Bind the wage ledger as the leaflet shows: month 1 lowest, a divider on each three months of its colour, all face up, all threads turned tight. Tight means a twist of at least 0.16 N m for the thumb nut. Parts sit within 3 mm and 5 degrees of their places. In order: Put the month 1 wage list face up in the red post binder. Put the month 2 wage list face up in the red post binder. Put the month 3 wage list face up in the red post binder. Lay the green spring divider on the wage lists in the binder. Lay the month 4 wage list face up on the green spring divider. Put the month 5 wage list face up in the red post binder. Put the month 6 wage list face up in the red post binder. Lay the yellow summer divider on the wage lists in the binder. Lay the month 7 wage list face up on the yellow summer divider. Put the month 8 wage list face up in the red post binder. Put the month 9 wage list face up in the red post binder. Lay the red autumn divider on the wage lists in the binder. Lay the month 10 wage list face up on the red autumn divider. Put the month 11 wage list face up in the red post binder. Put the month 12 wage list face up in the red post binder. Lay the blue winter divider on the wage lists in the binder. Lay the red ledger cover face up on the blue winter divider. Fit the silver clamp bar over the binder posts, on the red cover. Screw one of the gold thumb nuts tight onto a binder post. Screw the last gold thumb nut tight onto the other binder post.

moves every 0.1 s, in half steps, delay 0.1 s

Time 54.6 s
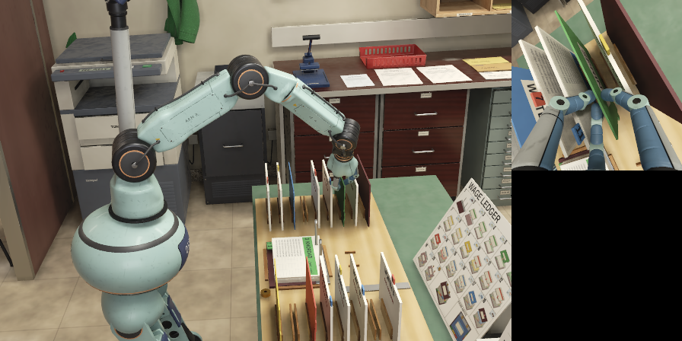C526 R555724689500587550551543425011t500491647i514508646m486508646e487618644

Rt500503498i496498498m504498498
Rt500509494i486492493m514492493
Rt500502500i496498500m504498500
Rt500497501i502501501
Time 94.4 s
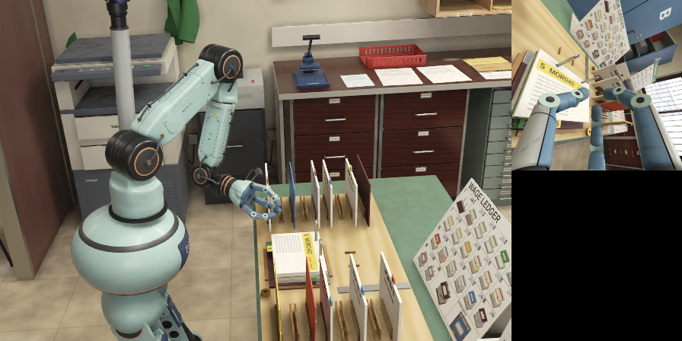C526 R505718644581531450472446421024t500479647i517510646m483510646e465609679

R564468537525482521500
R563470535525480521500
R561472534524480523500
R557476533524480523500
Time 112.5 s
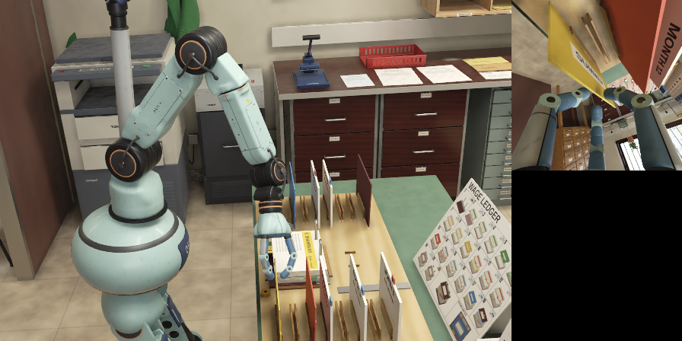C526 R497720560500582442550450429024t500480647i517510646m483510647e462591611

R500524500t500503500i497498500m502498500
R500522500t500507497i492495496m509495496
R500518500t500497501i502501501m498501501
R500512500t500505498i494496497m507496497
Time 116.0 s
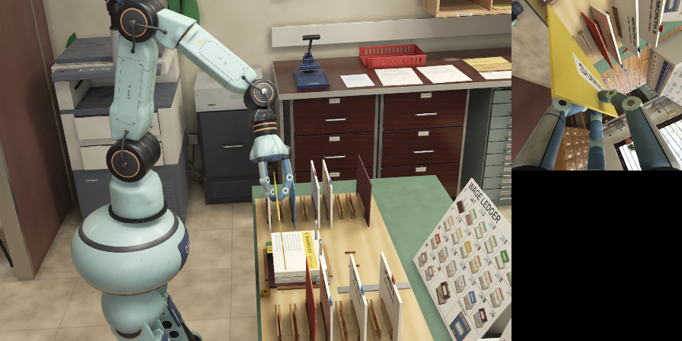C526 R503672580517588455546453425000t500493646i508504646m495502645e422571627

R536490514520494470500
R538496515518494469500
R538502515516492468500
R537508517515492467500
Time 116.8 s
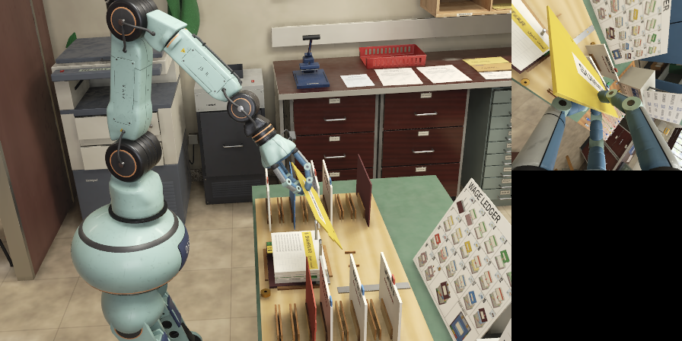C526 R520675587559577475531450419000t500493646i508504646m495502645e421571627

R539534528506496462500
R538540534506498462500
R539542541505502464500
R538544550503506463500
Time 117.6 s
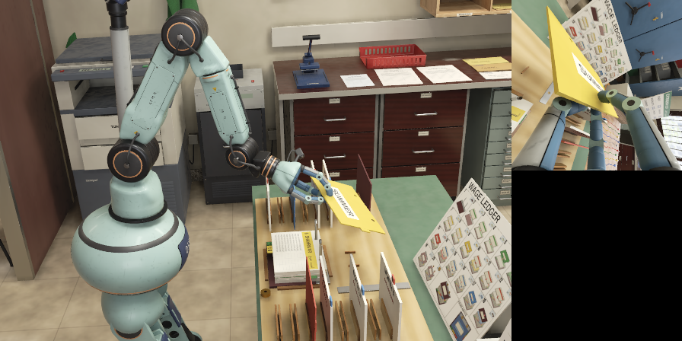C526 R535693607587538468494444417000t500493646i508505646m495502645e457585628

R476554576492520470500
R457554574490520469500
R441556570489520471500
R431556566490518473500
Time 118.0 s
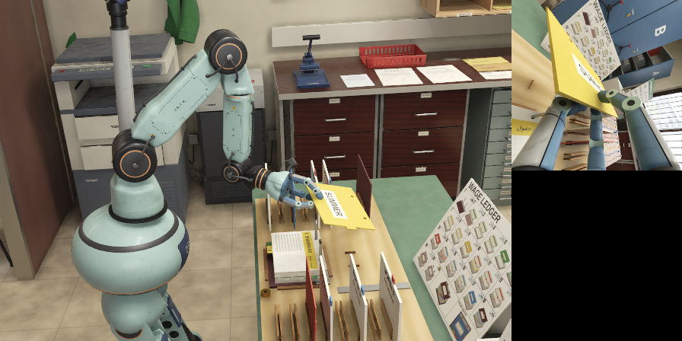C526 R526703621587517453470443424000t500493646i508505646m495502645e477606651

R425556558491514476500
R420558546490512478500
R424560532492510482500
R432558521495506488500
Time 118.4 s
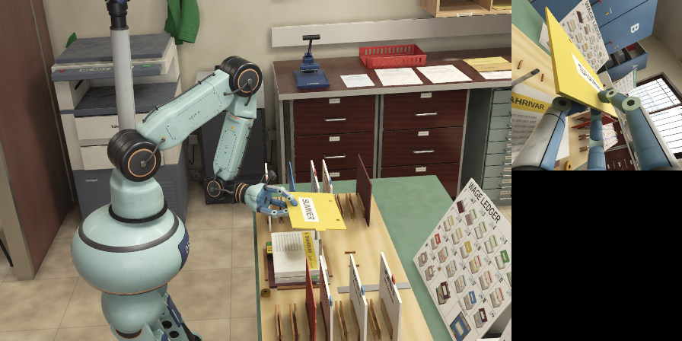C526 R509715631584500445455443431000t500493646i508505646m495502645e481632678

R450546510
R468534502
R485518498
hold
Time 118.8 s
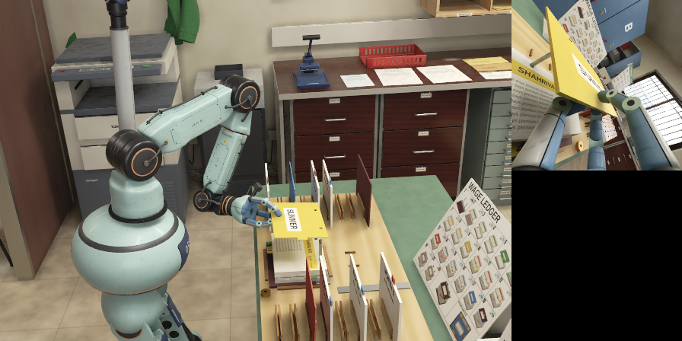C526 R502722632583497444453444432000t500493646i508505646m495502645e479644686

hold
hold
R502514501503502499500
R504526500505504499500
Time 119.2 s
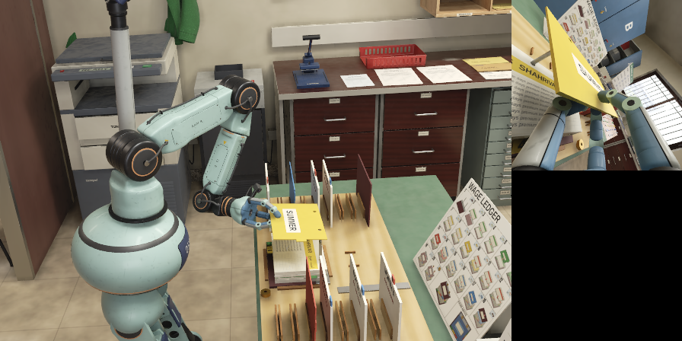C526 R502724632582498443452445432000t500493646i508505646m495502645e479645687

R503530499504502498500
R502526501504502498500
R500520500
R500516500
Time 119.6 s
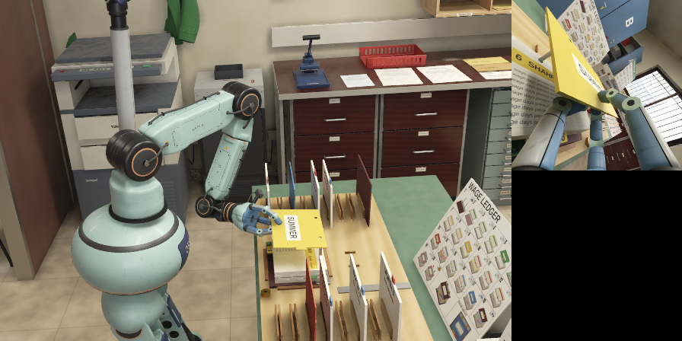C526 R502729632581498442450447431000t500493646i508505646m495502645e480650687

R500516500
R500514500
R500508500
hold
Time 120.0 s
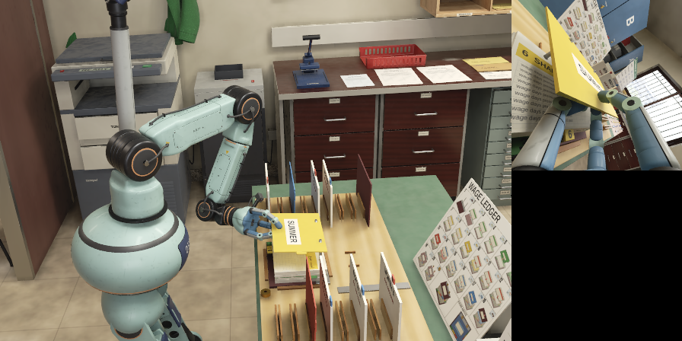C526 R502732632581498442450447431000t500493646i508505646m495502645e480653687

hold
R500506500500500504500
R500514500500498512500
R502518501500498516500
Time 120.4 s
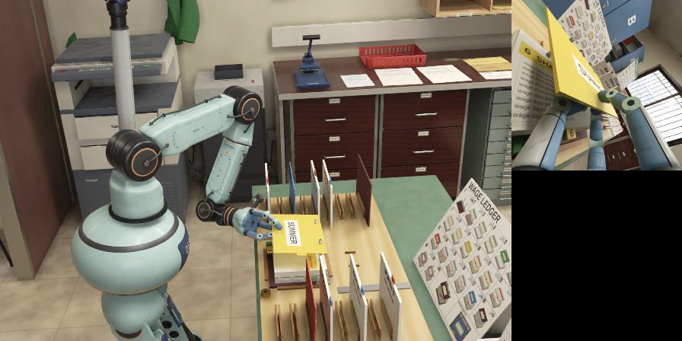C526 R502733632582502442453445431000t500493646i508505646m495502645e480652687

R502518501500500516500
R503516499499500513500
R502514501501500510500
R500508500501500505500t500514491i478488484m519490485
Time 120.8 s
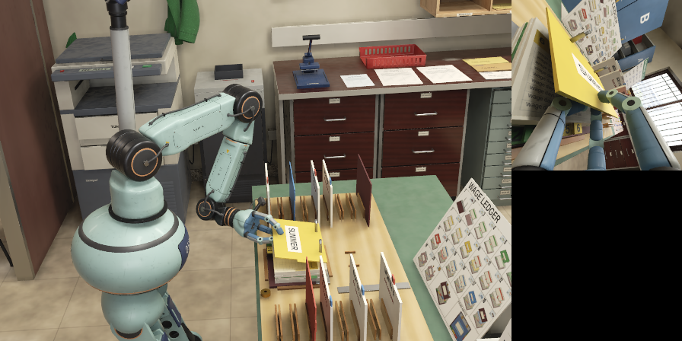C526 R503737632581510443458440431000t500493646i508505646m495502645e480651687

Rt500502497i492496494m505498495
Rt500494501i503502500m494504501
Rt500493501i504503500m493505501
Rt500493502
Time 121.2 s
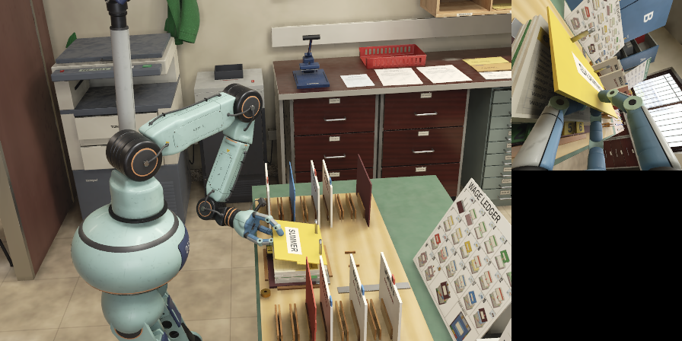C526 R503737632581511443459440431006t500489646i511506646m491504645e480651687

Rt500495501i502502500
hold
Ri500500501
hold
Ri500499500
Rt500501500
hold
R498500499t500499500i502501500m499501501
R488500500m499501500
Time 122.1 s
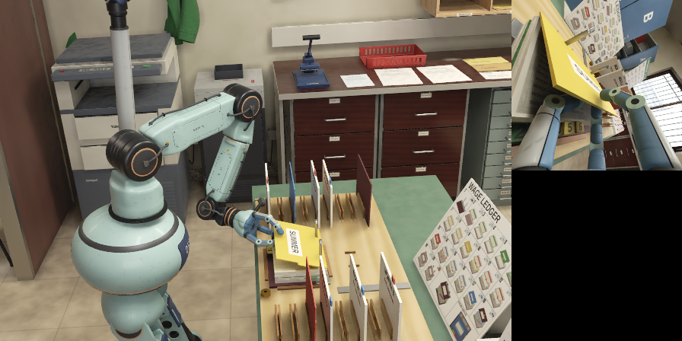C526 R502737632581511443459440431014t500484647i513507647m487507646e480651687

R475500499t500494499i505503500m495503500
R468502500i504503500
R465504500t500495499
R461500500t500498500
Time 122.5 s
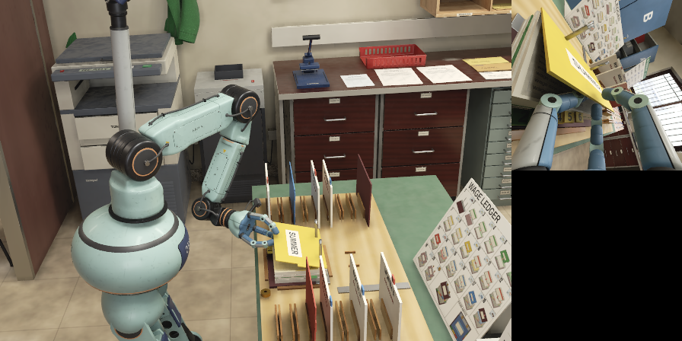C526 R497738632581511443459440431023t500479646i517509647m483509646e476654692

R458490501
R474460505501500503500t500501500
R498428511502500504500t500502500
R532424528510500511500
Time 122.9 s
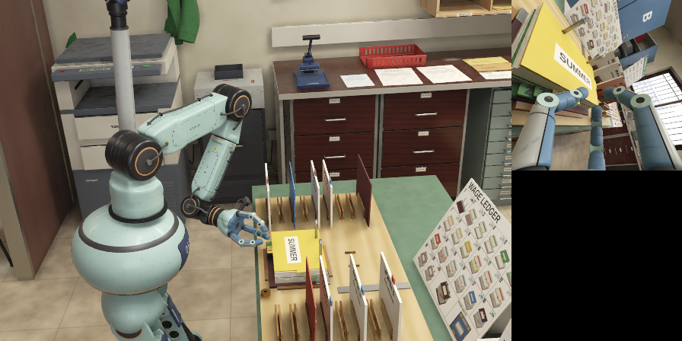C526 R490732633582512443460440430026t500478646i518510647m482510646e470645696

R556434547518498517500
R567446553522494522500
R567454553523490525500
R561458547523488525500
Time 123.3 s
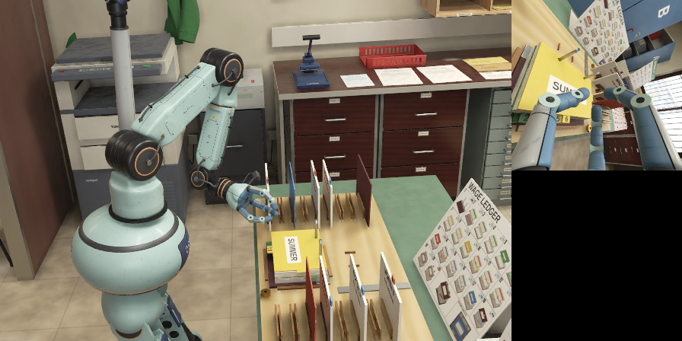C526 R502719643580530448470445422025t500479646i518510647m482510646e465611681

R552462542525486524500
R545464538526484522500
R541466538525482521500
R538470538524480523500
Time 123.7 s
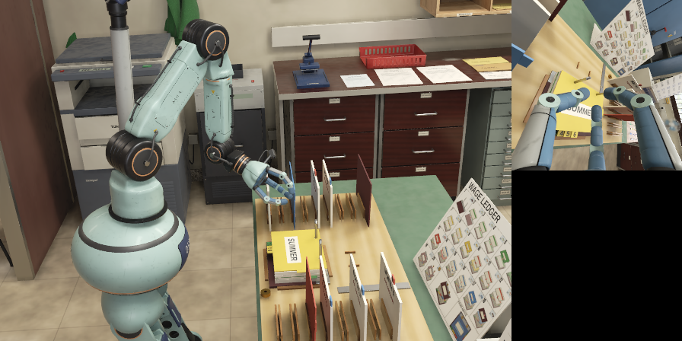C526 R514711654577554466490458410025t500479646i518510647m482510646e456591663

R535474539524480523500
R531478541524480523500
R529482542524482523500
R528484544524482523500
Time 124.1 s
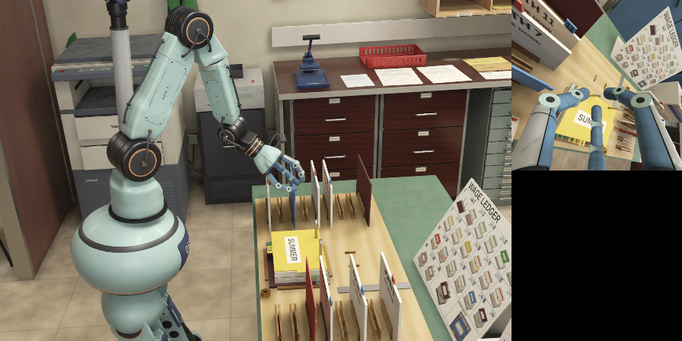C526 R520707662571569485507472404025t500479646i518510647m482510646e448583651

R527484546525480521500
R527486546525480521500
R524488546524480523500
R524488546524480523500
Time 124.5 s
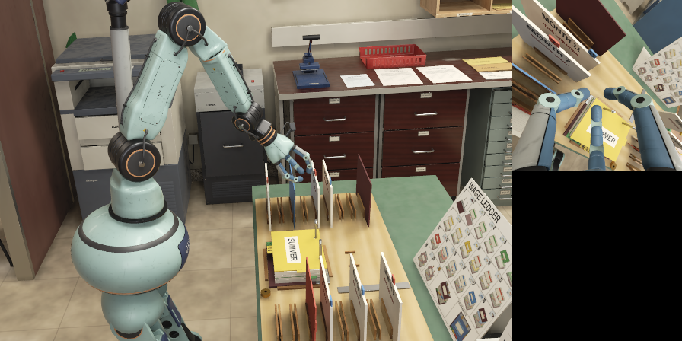C526 R525704673559581507524491403025t500479646i518510647m482510646e447581646

R524490546524480523500
R521490547524480523500
R521492547524482523500
R522492545524480523500
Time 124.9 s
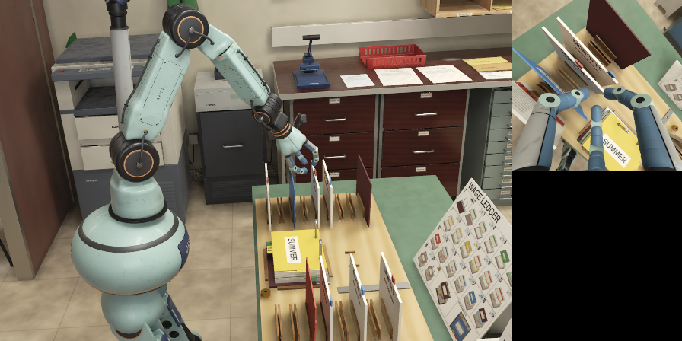C526 R529702683542586529537512408025t500479646i518510647m482510646e451583644

R522496545525480521500
R520498544525480521500
R519502543522480522500
R517510542522480522500
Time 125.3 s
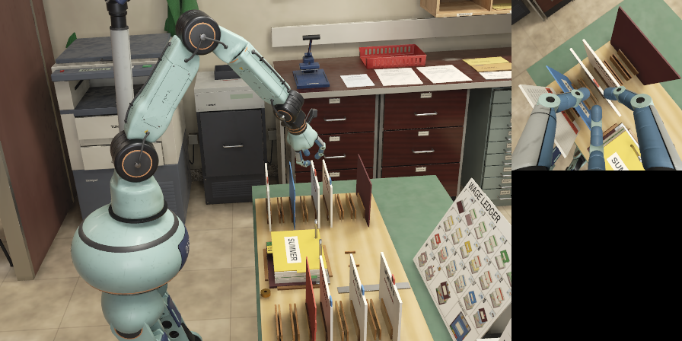C526 R533701694522585548546534418025t500479646i518510647m482510646e461589644

R516520540525480521500
R515538534522482518500
R510556527517486515500
R505554515509494508500
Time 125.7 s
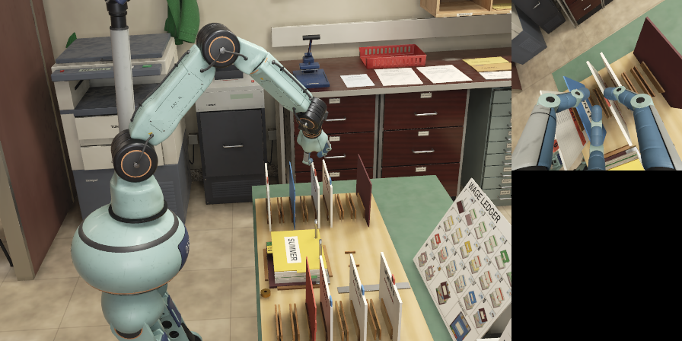C526 R535707702502578562551553432025t500479646i518510647m482510646e474601646

R501542503
R499522497
hold
hold
